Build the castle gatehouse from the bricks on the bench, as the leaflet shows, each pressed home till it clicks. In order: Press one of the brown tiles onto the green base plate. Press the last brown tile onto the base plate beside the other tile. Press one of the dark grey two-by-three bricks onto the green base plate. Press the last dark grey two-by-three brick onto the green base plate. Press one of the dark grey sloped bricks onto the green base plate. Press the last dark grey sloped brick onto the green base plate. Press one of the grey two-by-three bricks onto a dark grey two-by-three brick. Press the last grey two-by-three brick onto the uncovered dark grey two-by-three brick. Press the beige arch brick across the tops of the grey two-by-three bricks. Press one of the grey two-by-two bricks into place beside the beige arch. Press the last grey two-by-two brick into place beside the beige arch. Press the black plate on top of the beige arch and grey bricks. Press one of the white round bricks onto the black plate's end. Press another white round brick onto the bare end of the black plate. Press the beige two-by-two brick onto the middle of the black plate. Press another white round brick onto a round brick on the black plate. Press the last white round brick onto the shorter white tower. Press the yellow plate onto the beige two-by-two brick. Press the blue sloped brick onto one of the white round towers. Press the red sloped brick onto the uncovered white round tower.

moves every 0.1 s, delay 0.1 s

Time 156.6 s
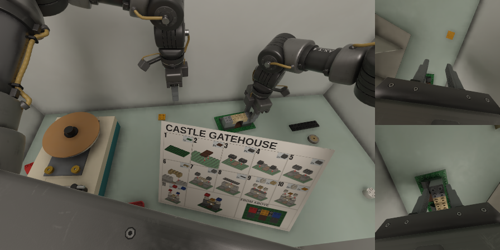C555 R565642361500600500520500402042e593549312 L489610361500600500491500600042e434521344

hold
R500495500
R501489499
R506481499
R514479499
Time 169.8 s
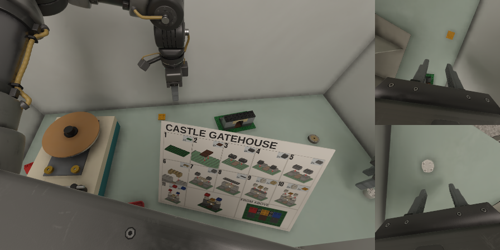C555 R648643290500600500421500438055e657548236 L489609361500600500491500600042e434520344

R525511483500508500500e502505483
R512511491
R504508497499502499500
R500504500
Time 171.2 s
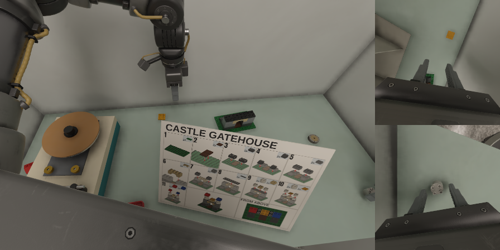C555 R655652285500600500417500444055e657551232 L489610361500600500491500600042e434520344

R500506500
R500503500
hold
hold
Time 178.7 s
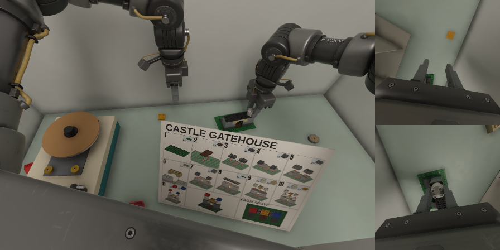C555 R565636360500600500521500402039e594543312 L489610361500600500491500600042e434520344

R500499500
hold
hold
hold
R500495500
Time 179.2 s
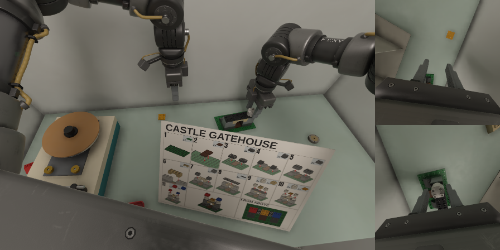C555 R565636361500600500521500402043e594543312 L489610361500600500491500600042e434520344

R500489499
R502481496500499500500
R506477491500497500504
R514480481500492500500
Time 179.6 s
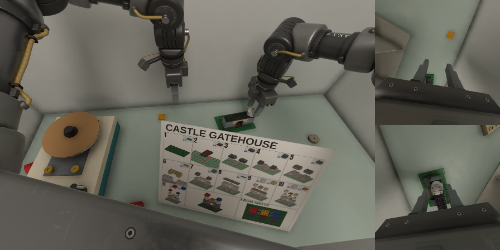C555 R566629359500600500523500403046e596539310 L489610361500600500491500600042e434520344

R522489470500487500503
R529499462500484500500
R532506458499482501500e544493475
R532512457499481500500e542497474
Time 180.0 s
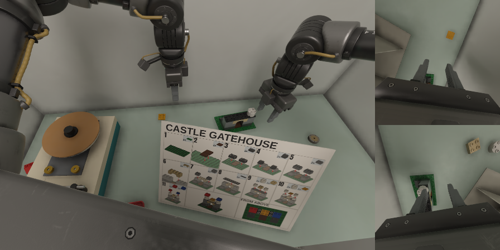C555 R576628346500600500542500409049e612535302 L489610361500600500491500600042e434520344

R531515458500481500503
R531517457500481500500
R532518458499482500500
R532518457499482500500
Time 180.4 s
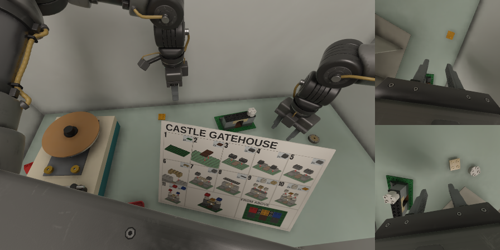C555 R588634329500600500563500423052e627537291 L489609361500600500491500600042e434520344

R531518458500482500503
R530518459500482500500
R527518462500483500500
R521518470499487500500
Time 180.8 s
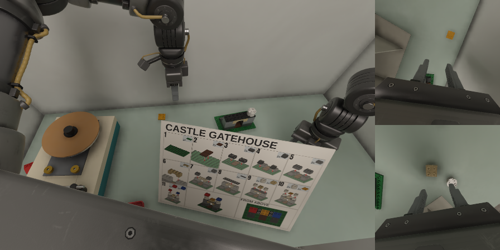C555 R600641313500600500580500440055e639541278 L489609361500600500491500600042e434520344

R514517480499491500500e511507486
R507514490
R503509497
hold
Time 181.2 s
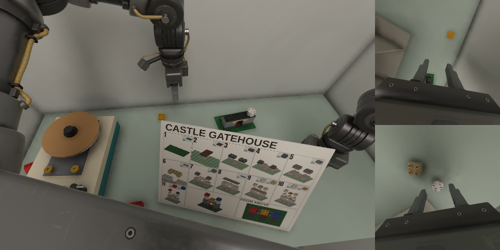C555 R603647308500600499585500447055e642543275 L489609361500600500491500600042e434520344

hold
hold
R499503500
R499506500
R500511500
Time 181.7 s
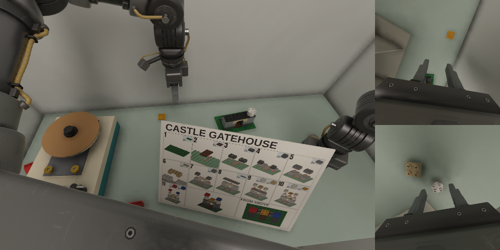C555 R603648308500600500585500447055e641544275 L489609361500600500491500600042e434520344

R501514500500499500500e501513500
R501513500e502514499
R501509500e502513497 Le501500500
R500505500
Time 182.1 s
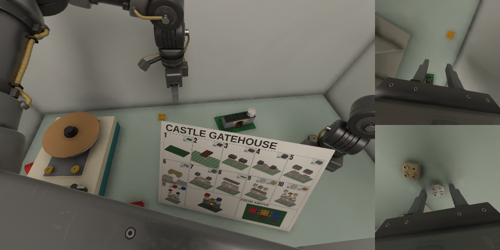C555 R604653308500600500585500447055e642550275 L489610361500600500491500600042e434521344

hold
hold
hold
hold
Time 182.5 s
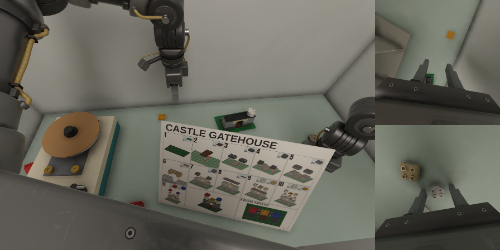C555 R604653308500600500585500447055e642550275 L489610361500600500491500600042e434520344

R500500500500500500460
R500500500500500500460
R500500500500500500460
R500500500500500500460
R500500500500500500461
hold
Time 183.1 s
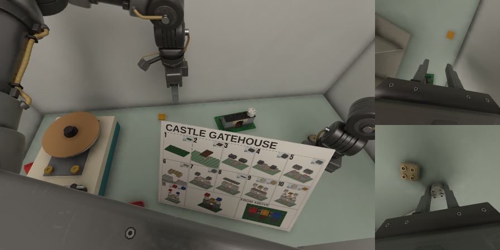C555 R604653308500600500585500447030e642550275 L489610361500600500491500600042e434520344

hold
hold
R500494500
R499487500
R498477501500501500500
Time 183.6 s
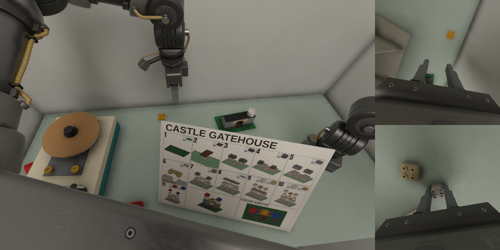C555 R603651308500600500585500447030e642549274 L489610361500600500491500600042e434520344

R496469503500502500500
R489463508500505500500
R480461514500509500500
R472463521500512500500
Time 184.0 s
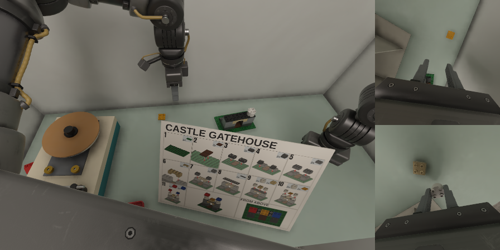C555 R599638311500600500581500442030e641541276 L489610361500600500491500600042e434520344

R466465526500515500500e473475529
R462471529499516500500
R458478531499516500500
R456488532500516500500
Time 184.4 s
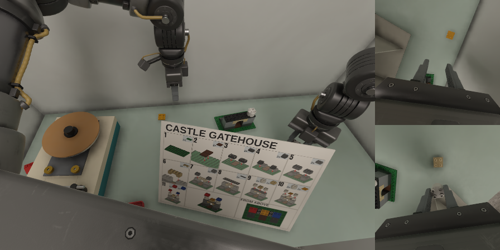C555 R586626322500600499568500426030e630533288 L489610361500600500491500600042e434520344

R454495533500516500500e457493535
R454499534500516500500e452492534
R453500535501516500500e452495531
R452500536501516500500e451502529
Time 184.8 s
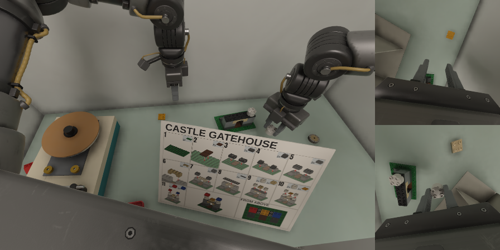C555 R568625335500600499550499413030e611531302 L489609361500600500491500600042e434520344

R453500535501516500500e450505526
R453500535500516500500
R455501533500515500500
R462503528501513500500
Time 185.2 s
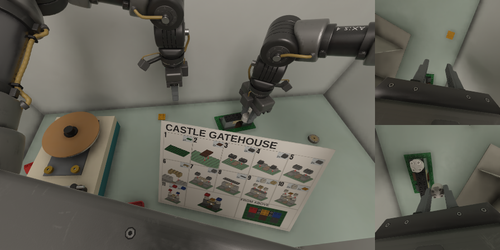C555 R550625349500600499530499405030e591533311 L489610361500600500491500600042e434520344

R471506521501510500500
R484507512501506500500
R494507505
hold
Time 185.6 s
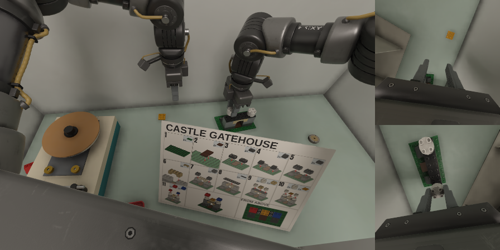C555 R542628355500600500521500402030e582537314 L489610361500600500491500600042e434520344

hold
hold
hold
R500501501
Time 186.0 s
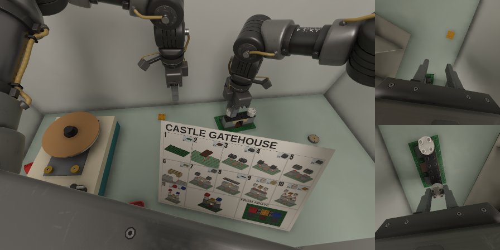C555 R542628355500600500521500402030e582537314 L489610361500600500491500600042e434520344

R500504501
R500509501
R500513500
R500513500
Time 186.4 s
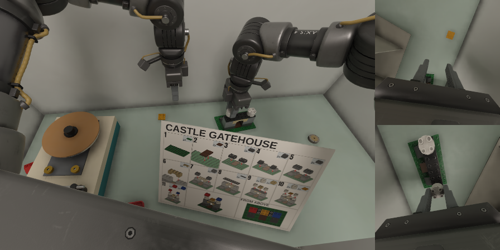C555 R542631356500600500521500402030e581539315 L489610361500600500491500600042e434520344

R500512500
R500508500
hold
R500501500
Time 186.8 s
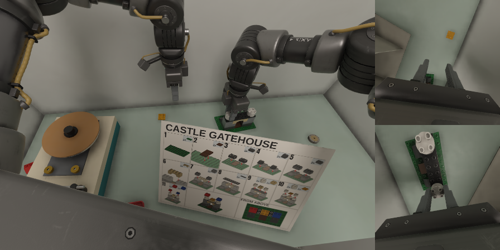C555 R542635356500600500521500402030e581542315 L489610361500600500491500600042e434520344

R500501499
hold
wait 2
R500503500
R500505500
